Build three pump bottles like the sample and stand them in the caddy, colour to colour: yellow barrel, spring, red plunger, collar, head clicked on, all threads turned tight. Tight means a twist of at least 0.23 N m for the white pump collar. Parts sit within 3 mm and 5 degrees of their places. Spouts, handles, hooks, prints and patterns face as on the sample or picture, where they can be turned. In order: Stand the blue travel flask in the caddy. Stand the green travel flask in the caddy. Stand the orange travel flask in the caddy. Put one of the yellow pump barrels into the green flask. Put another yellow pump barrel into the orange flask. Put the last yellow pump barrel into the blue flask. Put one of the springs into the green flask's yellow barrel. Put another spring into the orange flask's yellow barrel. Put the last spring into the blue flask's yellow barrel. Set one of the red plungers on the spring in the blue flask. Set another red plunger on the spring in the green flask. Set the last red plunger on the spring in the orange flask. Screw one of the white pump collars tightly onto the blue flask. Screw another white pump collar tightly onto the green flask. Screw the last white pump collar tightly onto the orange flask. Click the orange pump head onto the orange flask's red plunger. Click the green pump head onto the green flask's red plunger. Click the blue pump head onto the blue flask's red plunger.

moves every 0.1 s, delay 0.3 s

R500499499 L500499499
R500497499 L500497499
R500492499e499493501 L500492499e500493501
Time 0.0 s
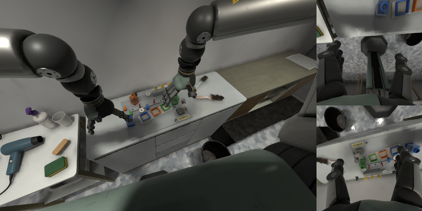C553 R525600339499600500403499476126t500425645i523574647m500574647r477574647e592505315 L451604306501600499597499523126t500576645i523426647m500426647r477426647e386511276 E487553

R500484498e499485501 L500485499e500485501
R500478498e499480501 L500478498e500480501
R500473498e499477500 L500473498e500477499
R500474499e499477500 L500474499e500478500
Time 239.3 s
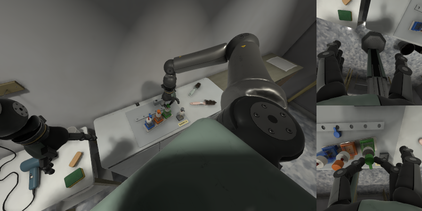C553 R517660373502600504586496551019t500481644i523578645m500518647r477578645e576550353 L424604278501600500578500563126t500576645i523426647m500426647r477426647e378511223 E461553

R500499498t500493501i500509495m500506500r500509495
R500498499t500492501i500514492m500507500r500516491
R500496499t500494501i500514492m500505500r500517490
R500492498t500497501i500513491r500515490
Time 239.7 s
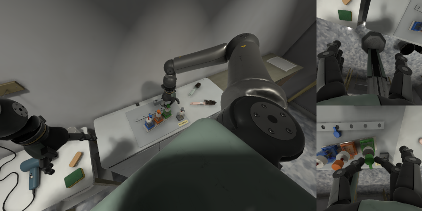C553 R517660373502600504586496551023t500479644i523578645m500520646r477578645e576550353 L424604278501600500578500563126t500576645i523426647m500426647r477426647e378511223 E461553

R498486498i500511492r500510492
R493478498i500510493r500507494
R485472497499499500500i500507494r500505496
R473465496499498500500i500504497
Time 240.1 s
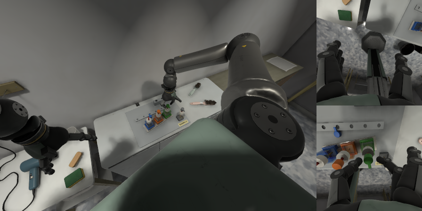C553 R517658373502600504586496551034t500473645i523593636m500525646r477596634e577549352 L424604278501600500578500563126t500576645i523426647m500426647r477426647e378511223 E461553

R462461496499497499500
R457470495499497499500e462482511
R456486494499497500500
R461510494499497500500
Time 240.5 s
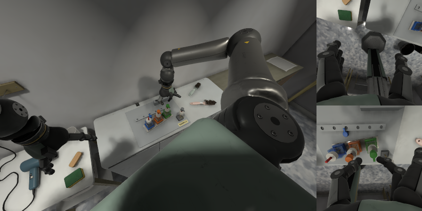C553 R505643372502600503585497553035t500473645i523603629m500525646r477603629e570544355 L423604278501600500578500563126t500576645i523426647m500426647r477426647e377511223 E461553

R468533495499497500500
R478550497
R486557498
R492559498
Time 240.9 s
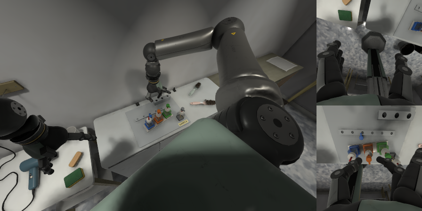C553 R490643370502600501582497557035t500473645i523603629m500525646r477603629e553543359 L424604278501600500578499563126t500576645i523426647m500426647r477426647e378511223 E461553

R495558497501499501500
R498549498
R500538499
R501526499
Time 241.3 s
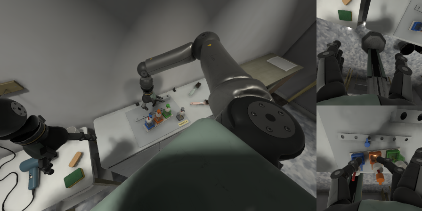C553 R484671369502600501582497558035t500473645i523602629m500525646r477603629e542557359 L424604278501600500578500563126t500576645i523426647m500426647r477426647e378511223 E461553

R500518498e491509498
R500509499
R500504499
hold
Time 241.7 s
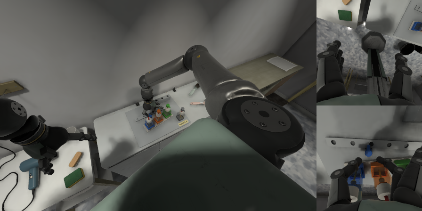C553 R484683369502600501581497558035t500473645i523602629m500525646r477603629e539564358 L424604278501600500578500563126t500576645i523426647m500426647r477426647e378511223 E461553

hold
R501499499
hold
hold
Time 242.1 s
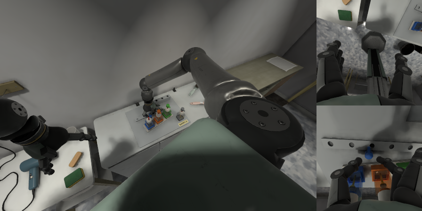C553 R484686369502600502581497558035t500473645i523602629m500525646r477603629e538565358 L424604278501600500578499563126t500576645i523426647m500426647r477426647e378511223 E461553

R500499499
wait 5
R500505499
R500510499
R501512499
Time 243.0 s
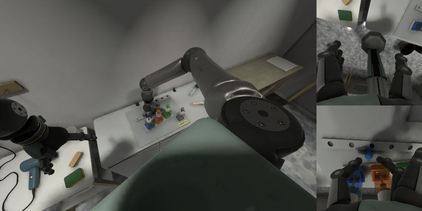C553 R484686369502600502581498558035t500473645i523602629m500525646r477603629e538565358 L424604278501600500578500563126t500576645i523426647m500426647r477426647e378511223 E461553

R501510499500500500500t500502500m500499501
R501507499t500505500m500496501
R500504499t500509500m500492500
Rt500505500m500495500
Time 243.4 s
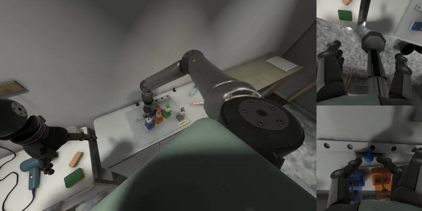C553 R484690369502600501581497558034t500473645i523602629m500525646r477603629e536568357 L424604278501600500578499563126t500576645i523426647m500426647r477426647e378511223 E461553

Rt500505500m500494500
Rt500502500m500498500
Rt500512496i500499501m500481493r500498502
Rt500524489i500496504m500465481r500495504
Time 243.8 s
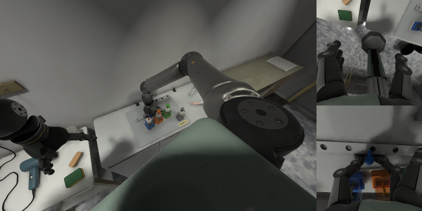C553 R484692369502600501581498558022t500480645i523602629m500520647r477603629e536569357 L424604278501600500578499563126t500576645i523426647m500426647r477426647e378511223 E461553

Rt500531483i500493506m500457471r500494505
Rt500528485i500493506m500461475r500494505
Ri500493505m500461476r500494505
Rt500527486i500493505r500494505
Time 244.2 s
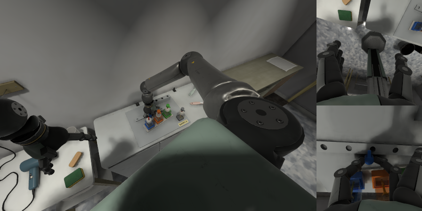C553 R484692369502600502581498558016t500482644i523598633m500516646r477598633e536569357 L424604278501600500578500563126t500576645i523426647m500426647r477426647e378511223 E461553

Ri500494504r500493505
R500497499i500493504
R500490499
R500481499i500494504r500497502
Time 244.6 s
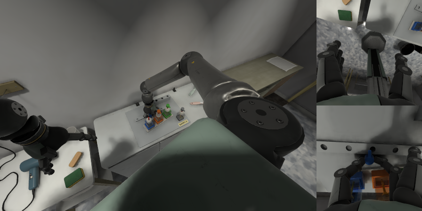C553 R484692369502600502581498558016t500483644i523591638m500516646r477592638e536569357 L424604278501600500578499563126t500576645i523426647m500426647r477426647e378511223 E461553

R501466499500501500500i500494503r500496502
R501453499500502500500
R500443498500505500500i500498501
R500439497500508499500i500497501r500496502
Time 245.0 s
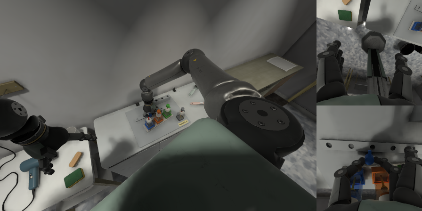C553 R484684369502600502582498558016t500483644i523585642m500516646r477588641e539564358 L424604278501600500578499563126t500576645i523426647m500426647r477426647e378511223 E461553

R500437496500513499500
R500440495499517500500r500496502e510471500 Le500501501
R499444495499522500500i500498501r500497502e507469499
R499449494500527499500e502469498
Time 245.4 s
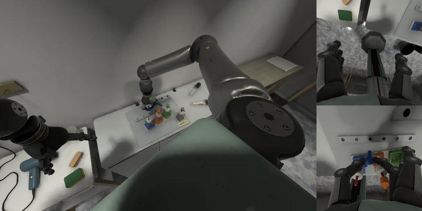C553 R483658368502600502588497547016t500483644i523580644m500516646r477583643e546551359 L424604278501600500578500563126t500576645i523426647m500426647r477426647e378511223 E461553

R499455492500533499500e497466496
R500465490500536499500e497469495
R499472490500540499500r500501499e497478496
R498479490500543499500e497484497
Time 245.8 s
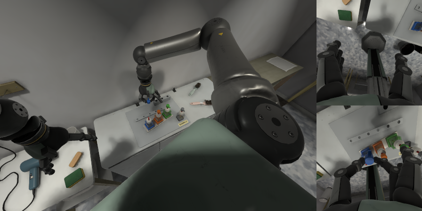C553 R483635366502600500600498502016t500483644i523578645m500516646r477581645e549537358 L424604278501600500578500563126t500576645i523426647m500426647r477426647e378511223 E461553

R498488489500544500500e497491498
R499493489500546500500r500499500e500499500
R500500489500546500500e500505501
R499504489500546500500t500529485m500458474r500497501e500509502
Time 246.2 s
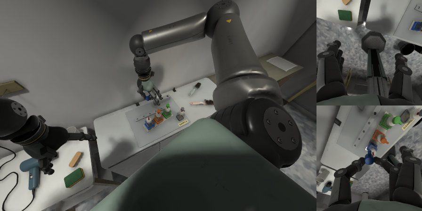C553 R482627361502600499581498442016t500483644i523578645m500516646r477581644e550529357 L424604278501600500578499563126t500576645i523426647m500426647r477426647e378511223 E461553

R499508489500545500500t500530484m500457472e498510502
R498511489500545500500m500456471r500498501
R499515489500544499500
R499518489500544499500
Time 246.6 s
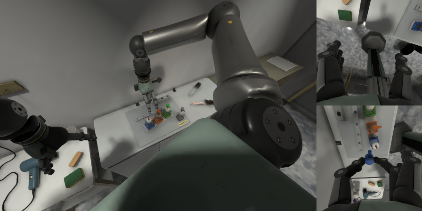C553 R482629357500600498526498403016t500483644i523578645m500516646r477578645e550532357 L424604278501600500578500563126t500576645i523426647m500426647r477426647e378511223 E461553

R499521489501544500500
R499522490501542500500e496515502
R499522491501537500500e495513502
R500521491500532500500e497515502
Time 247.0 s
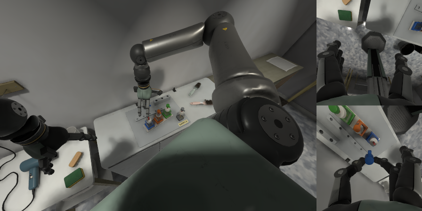C553 R481638353499600498462498408016t500483644i523578645m500516646r477578645e550539358 L424604278501600500578499563126t500576645i523426647m500426647r477426647e378511223 E461553

R500517493500522500500e498512502
R500513496500513500500e496508501
R500508498
R500504499
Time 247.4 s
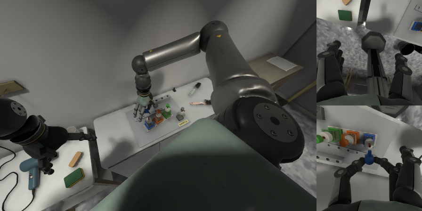C553 R481646350499600498429498429016t500483644i523578645m500516646r477578645e549545359 L424604278501600500578499563126t500576645i523426647m500426647r477426647e378511223 E461553

R500501499500500501500
hold
hold
hold
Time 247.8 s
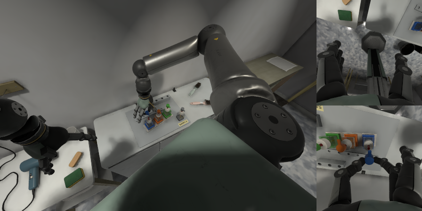C553 R481649350498600498426497433016t500483644i523578645m500516646r477578645e548546359 L424604278501600500578499563126t500576645i523426647m500426647r477426647e378511223 E461553

hold
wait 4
R504503495
R507508492
R506514493
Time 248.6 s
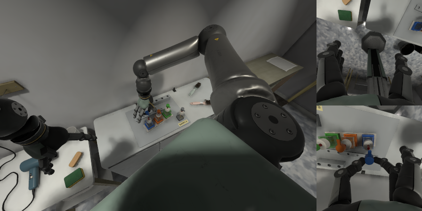C553 R481649350498600498426497433016t500483644i523578645m500516646r477578645e548546359 L424604278501600500578499563126t500576645i523426647m500426647r477426647e378511223 E461553

R503518496
R502516498
R501512499
R500507498
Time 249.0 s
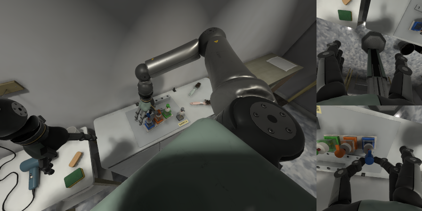C553 R483655348498600498426497433016t500483644i523578645m500516646r477578645e549549359 L424604278501600500578500563126t500576645i523426647m500426647r477426647e378511223 E461553

R500503498
hold
R501502499
hold
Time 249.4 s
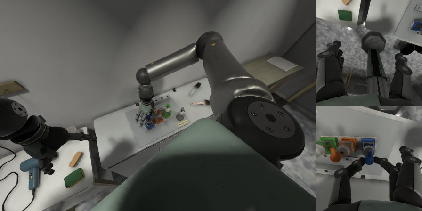C553 R483658348498600498426497433016t500483644i523578645m500516646r477578645e548551359 L424604278501600500578499563126t500576645i523426647m500426647r477426647e378511223 E461553

hold
hold
R502504499500500501500
R502507499
